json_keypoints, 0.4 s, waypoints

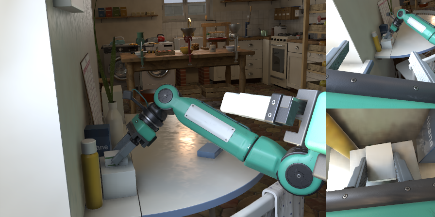R 684 -534 876, 74 5 -68, 7 -100 0, 44. L 505 31 1113, 31 -95 -7, -88 -25 -41, 110. Camera 676 389 1222, -13 -96 -23, -99 15 -5
{"right": {"points": [596.1, -540.4, 957.5, 682.1, -502.1, 876.4, 686.6, -566.3, 876.4]}, "left": {"points": [468.5, 144.5, 1121.5, 448.2, 14.1, 1086.5, 562.3, 46.9, 1139.5]}}

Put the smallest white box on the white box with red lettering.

{"right": {"points": [597.2, -541.1, 955.6, 681.6, -486.1, 874.3, 688.9, -582.9, 874.3]}, "left": {"points": [468.4, 144.2, 1121.2, 448.1, 13.9, 1086.2, 562.2, 46.7, 1139.3]}}
